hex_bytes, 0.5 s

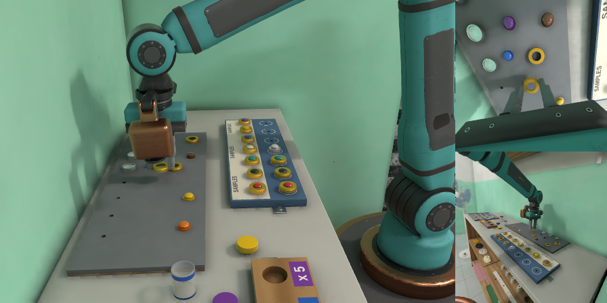R -140 362 739, 0 100 0, 100 0 3, 32. Camera 414, -1 42 91, 100 2 0

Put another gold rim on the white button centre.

A28C8B77A800800800FFF
